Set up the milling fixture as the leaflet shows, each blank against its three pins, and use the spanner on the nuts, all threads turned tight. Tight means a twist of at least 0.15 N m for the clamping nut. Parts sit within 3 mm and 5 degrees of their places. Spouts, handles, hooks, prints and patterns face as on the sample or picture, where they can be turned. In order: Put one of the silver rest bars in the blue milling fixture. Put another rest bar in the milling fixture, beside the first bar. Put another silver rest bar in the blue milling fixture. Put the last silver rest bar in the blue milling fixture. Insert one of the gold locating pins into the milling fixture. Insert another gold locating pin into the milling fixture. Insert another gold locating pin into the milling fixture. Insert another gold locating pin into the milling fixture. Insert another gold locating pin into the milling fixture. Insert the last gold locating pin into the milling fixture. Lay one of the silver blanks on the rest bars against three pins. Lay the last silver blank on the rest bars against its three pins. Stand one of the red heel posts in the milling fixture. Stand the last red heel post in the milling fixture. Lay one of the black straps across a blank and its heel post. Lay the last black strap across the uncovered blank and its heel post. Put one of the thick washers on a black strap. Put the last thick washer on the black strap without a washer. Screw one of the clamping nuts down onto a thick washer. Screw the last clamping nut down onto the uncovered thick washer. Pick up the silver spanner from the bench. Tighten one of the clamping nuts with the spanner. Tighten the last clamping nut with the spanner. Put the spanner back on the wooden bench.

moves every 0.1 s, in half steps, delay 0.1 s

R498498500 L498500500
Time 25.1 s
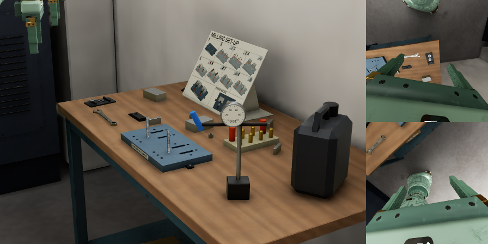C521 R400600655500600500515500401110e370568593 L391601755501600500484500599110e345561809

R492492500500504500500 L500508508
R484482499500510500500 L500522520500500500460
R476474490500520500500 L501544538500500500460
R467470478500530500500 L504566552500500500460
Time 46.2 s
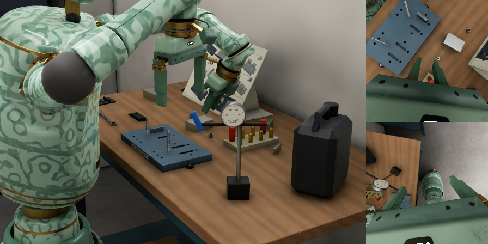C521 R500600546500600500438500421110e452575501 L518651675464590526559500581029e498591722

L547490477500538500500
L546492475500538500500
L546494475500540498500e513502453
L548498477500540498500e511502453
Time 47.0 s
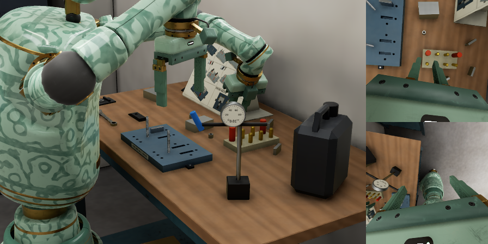C521 R500600546500600500438500421110e452575501 L538649665484590540593500536029e504593702

L552510484500538500500
L553514488500538500500
L551516490500540498500
L551518492500540498500
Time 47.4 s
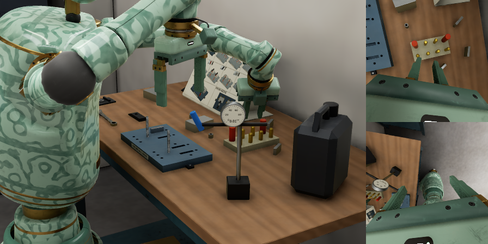C521 R500600546500600500438500421110e452575501 L549652662495590543600501509029e505599694

L552520494500538498500
L548526497500538498500
L546530497500540498500
L543534500499540496500
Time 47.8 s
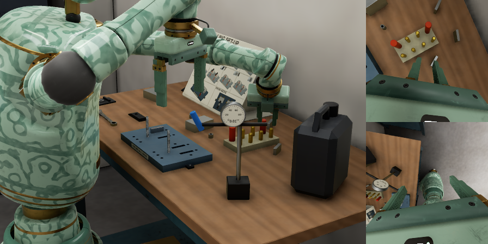C521 R500600546500600500438500421110e452575501 L560657660507590543598501481029e505608689

L537538501499538496500
L527536503500530498500
L517530505500522498500
L507518503500512498500
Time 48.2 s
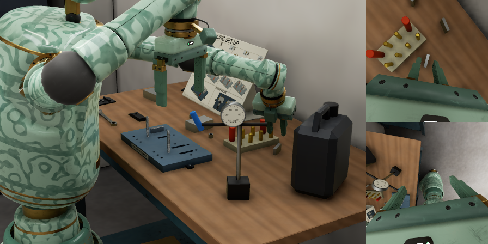C521 R500600546500600500438500421110e452576501 L567664661518590540591501458029e504615689

hold
hold
hold
L498512502498500500500
L498526502
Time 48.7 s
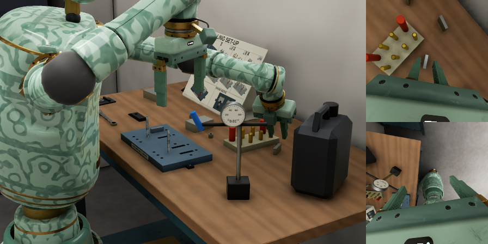C521 R500600546500600500438500421110e452575501 L567666661520590539589500455029e504616690

L500536502
L500536500
L500532502
L501528504
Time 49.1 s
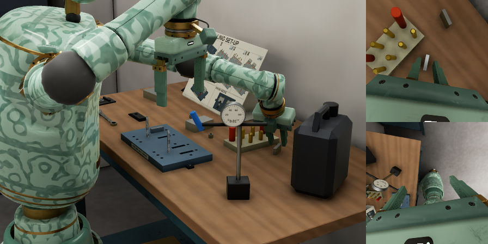C521 R500600546499600500438500421110e452576501 L567673661520590538589500455029e503620689

hold
L500504500
hold
L498500500500500500470
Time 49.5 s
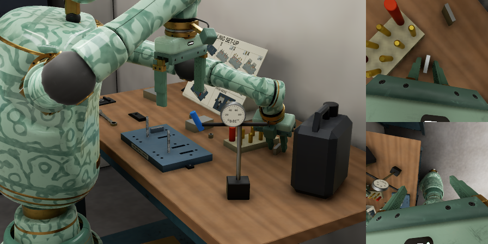C521 R500600546500600500438500421110e452575501 L568677662520590538589500455029e503621689

hold
hold
hold
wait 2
L494480501
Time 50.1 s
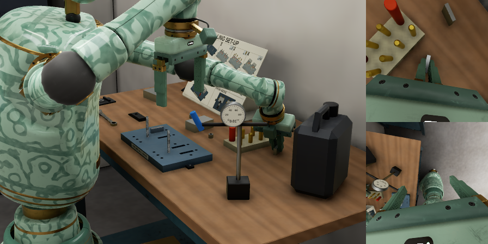C521 R500600546500600500438500421110e452575501 L568677662520590538589500455008e503622689

L486462503500496500500
L474452505500484500500
L465456507500470500500
L461460507500462500500
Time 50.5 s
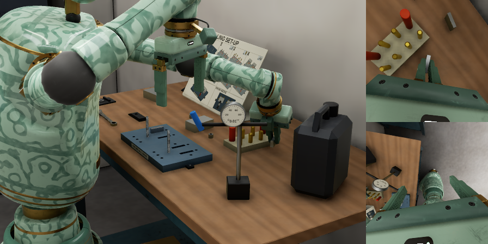C521 R500600546500600500438500421110e452576501 L564669662517590539592499462008e503619692

L459462510500460502500
L459464512500460502500
L459466512500460502500
L458468512500460502500
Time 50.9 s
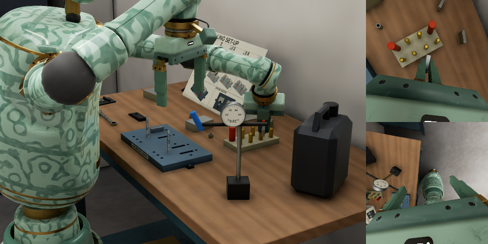C521 R500600546499600500438500421110e452576501 L556662664505590542599499489008e504614695

L458470514500460500500
L456472516500460500500
L454474517500460502500
L453480519500460502500
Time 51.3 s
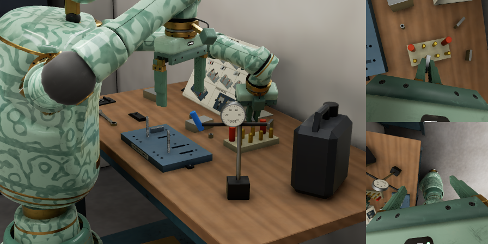C521 R500600546499600500438500421110e452576501 L547656667494590542599499517008e505605700

L453484519500460502500
L453488519498458502500
L451492519498458502500
L451498519500460500500
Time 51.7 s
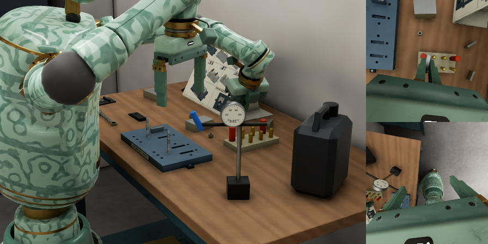C521 R500600546499600500438500421110e452576501 L538654671481590538590500544008e504597706

L450500518500460500500
L450500516500460502500
L450500514500460502500
L449502512500460502500
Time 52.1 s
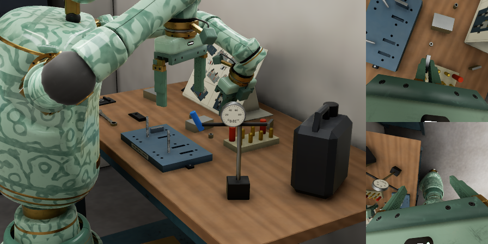C521 R500600546499600501438500421110e452576501 L527654675471590532574500567008e502593714

L449504510500460500500e483498542
L449504508500460500500
L449504508500462502500
L450504507500462502500
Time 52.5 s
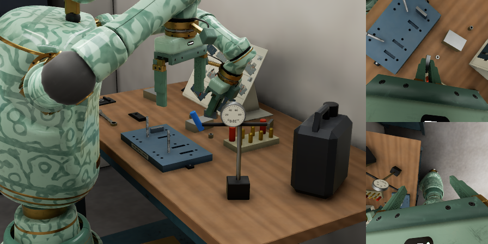C521 R500600546500600500438500421110e452575501 L517655677463590522552500585008e498592723

L450504505498462500500
L450504505498460500500
L450506503500460502500
L452506503500462502500
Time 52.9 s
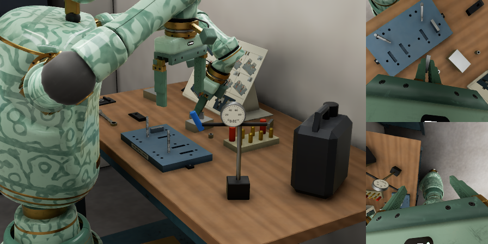C521 R500600546499600501438500421110e452575501 L506656678458590510526501597008e493591732

L451508501500462500500
L452508503500462500500
L453510501500462502500
L453512501500462502500
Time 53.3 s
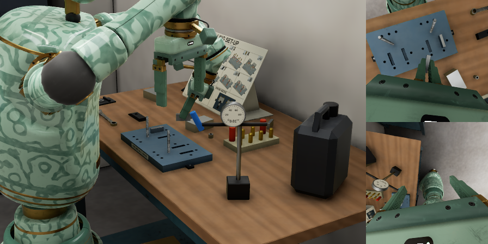C521 R500600546499600501438500421110e452575501 L496658678457590498498501600008e487592740

L455516500500462500500
L457518500500462500500
L461522499498462500500
L469528500498464500500
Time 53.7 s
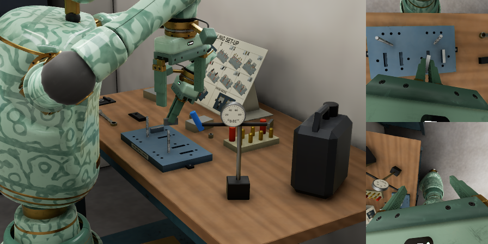C521 R500600546500600501438500421110e452575501 L487662678458590487470500595008e481594748

L477530498500468500500
L486528499500476500500
L491520498500484500500
L496512499500492500500
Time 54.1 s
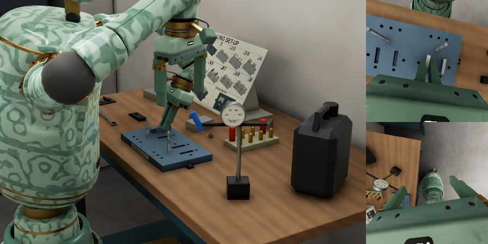C521 R500600546500600500438500421110e452575501 L483668678462590478451501587008e475598753

hold
hold
hold
L500504502
L503510504502500500500
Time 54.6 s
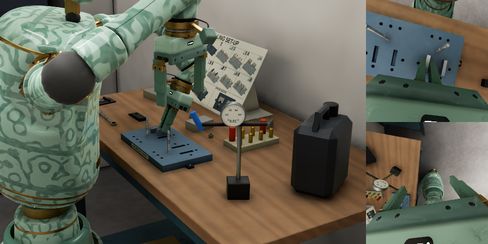C521 R500600546500600500438500421110e452575501 L483670678463590477449501586008e474599754

L503510504
L500508502
L500510500
L500512500
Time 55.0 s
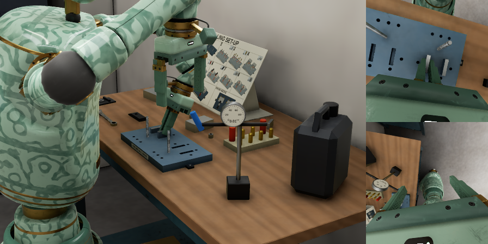C521 R500600546500600500438500421110e452575501 L484672679463590478449500586008e475600753

hold
hold
L498500500500500500510
hold
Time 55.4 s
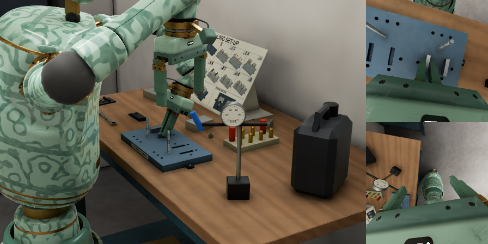C521 R500600546500600500438500421110e452575501 L484673679463590478449500586014e475601753

L498498500
L498482500
L504462501
L530456511502508498500
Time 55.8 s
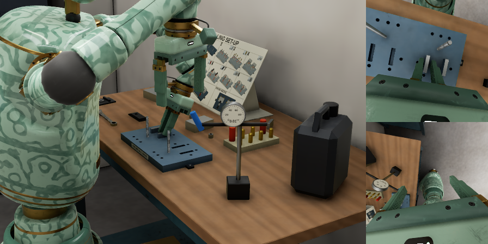C521 R500600546499600500438500421110e452575501 L484671679463590478449500586018e475600753

L557460522503516495500
L581468531504524491500
L592474536506530489540
L597480539506532487540
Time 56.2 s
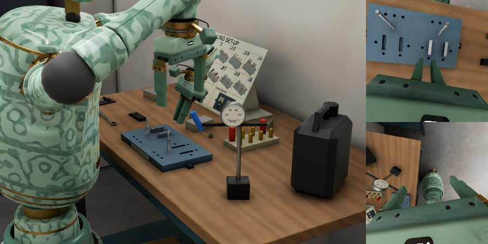C521 R500600546500600500438500421110e452575501 L497663684464592484461500592021e477595752

L600484542505532485527
L602494544505532485500
L600502544503534483500
L600508544503534483500
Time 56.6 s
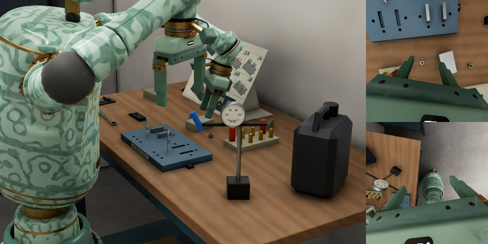C521 R500600546500600500438500421110e452575501 L518660692471596495483500599063e482593746

L600510546503532483500
L602512546501532482500
L602512546501534482500
L602510544499534482500
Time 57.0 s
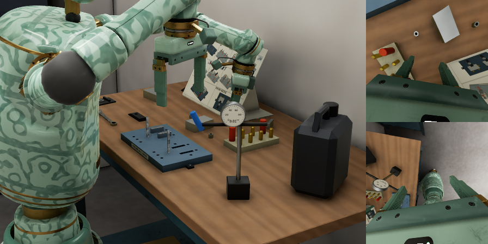C521 R500600546500600500438500421110e452575501 L539662701482598500507501600063e488597741

L602512542498532480500
L597514541496530480500
L588516536497528482500
L568516528497522486500
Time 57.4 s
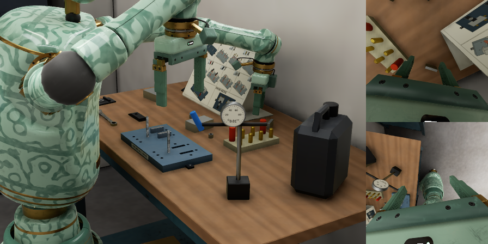C521 R500600546500600500438500421110e452575501 L560664710494600500529502596063e493602733

L548516519500516490500
L524512510
L509506504501502496500
hold
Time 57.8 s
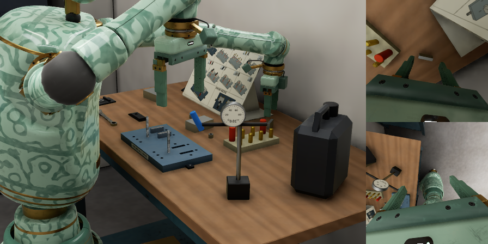C521 R500600546500600500438500421110e452575501 L568667713499600500538501592063e497606726

hold
L500512498
L501524496
L501532494
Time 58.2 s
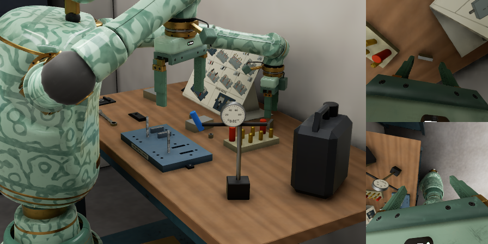C521 R500600546500600500438500421110e452575501 L568669713500600500538500592063e497607726

L501534496
L500534498
L500526498
L498514500
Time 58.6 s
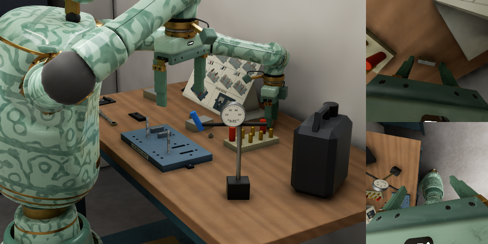C521 R500600546500600500438500421110e452575501 L569676712500600500538500593063e498610724

hold
hold
L500498500498500500460
L500500500498500500460
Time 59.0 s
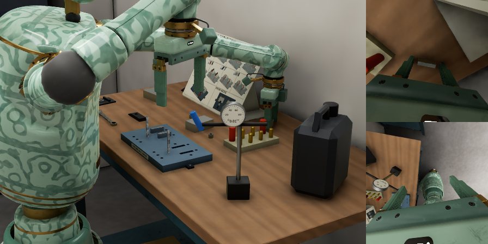C521 R500600546500600500438500421110e452575501 L569677712500600500538500593061e498611723

L498500500500500500460
L498500500500500500490
L500500500500500500490
L500500500500500500490
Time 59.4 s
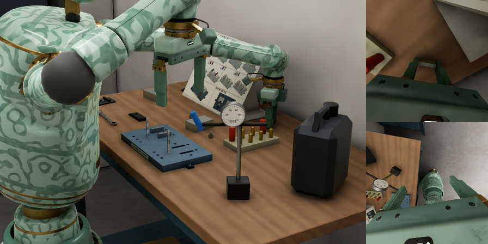C521 R500600546500600500438500421110e452575501 L569677712500600499538501593042e498612723

hold
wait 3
L491484496
L481468487500502500500
L456458470500508498500
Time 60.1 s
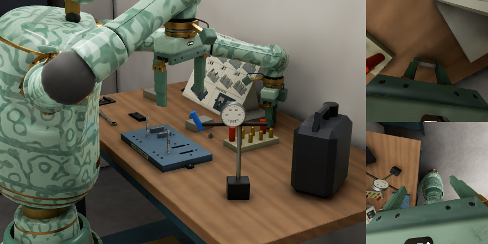C521 R500600546499600500438500421110e452575501 L568677712500600499538501593042e497611724

L428460453500516500500e466468566
L412462443498522502500e464468560
L409466438498524502500e468472547
L409470436498524502500
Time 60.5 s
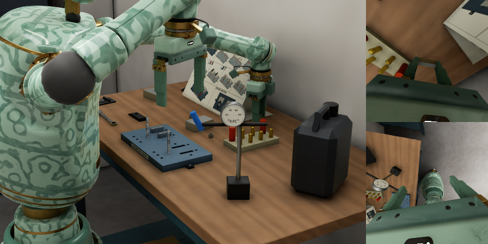C521 R500600546499600500438500421110e452575501 L556668704501600500547500588042e491605736

L410472434498524502500
L412476431498524502500
L411480429500524502500
L415486427500524502500
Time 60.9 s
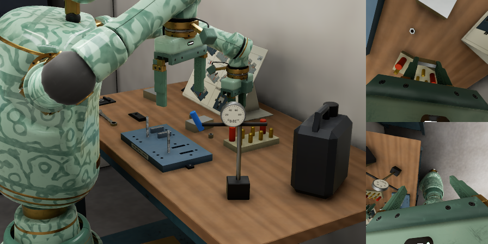C521 R500600546499600500438500421110e452575501 L537663690501600499562500579042e486601742

L418492422498524502500
L421500417498524502500
L423506415500524502500
L428512412500524500500
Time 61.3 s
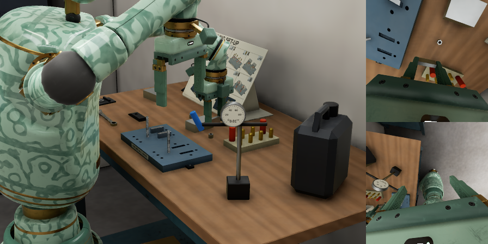C521 R500600546499600500438500421110e452575501 L520661674501600500574500567042e489599740

L435518413498524500500
L444522421498520500500
L455524433500514500500
L469524453
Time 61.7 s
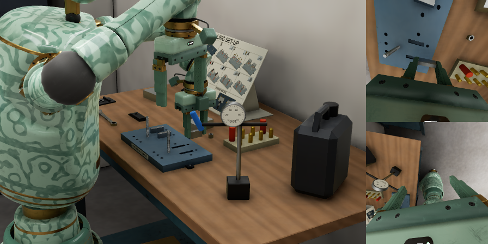C521 R500600546499600500438500421110e452575501 L506665657501600500584500554042e496601728

L482520469
L491512485498500500500
hold
hold
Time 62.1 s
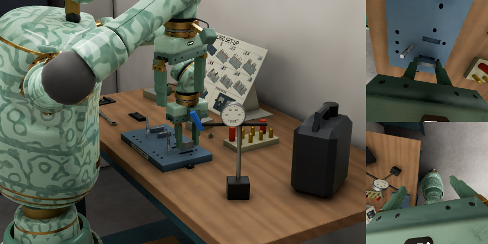C521 R500600546500600500438500421110e452575501 L502670649500600500586500552042e500603721

hold
L498504502
L496508503
L496510503
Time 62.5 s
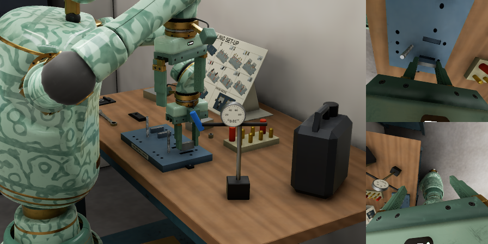C521 R500600546500600500438500421110e452575501 L502670649500600499586500552042e499604721

L498508500
L498506500
L498506500
L498508500
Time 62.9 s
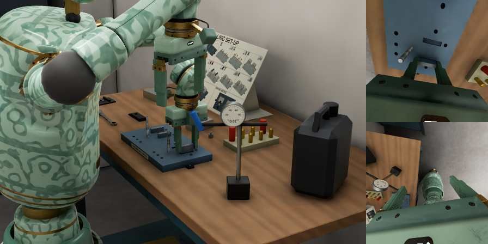C521 R500600546500600500438500421110e452575501 L501672649500600499586500552042e499605721

L500510500
hold
L498500500
hold
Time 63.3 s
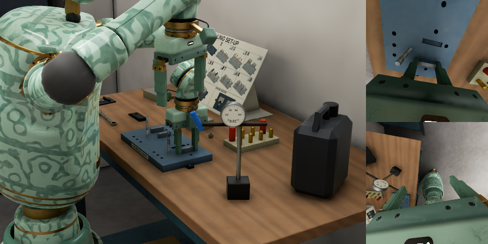C521 R500600546499600500438500421110e452576501 L501674649500600499586500552042e499606721

hold
L498500500500500500510
hold
hold
